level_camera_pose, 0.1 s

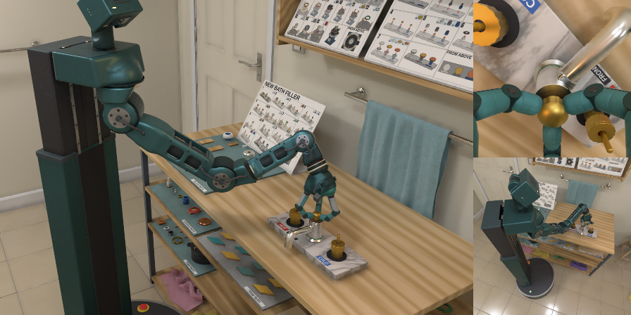R 254 802 1287, 0 100 1, -72 -1 70, 22, tips 0 -19 135, 17 10 135, -16 9 135. Base. Camera 899, 1 42 91, 100 -1 0
R564700572500600501428499570022t500500500i500500500m500500500 B500500500

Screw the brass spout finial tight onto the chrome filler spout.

R563700572500600501471499596007t500514491i481489485m519489485
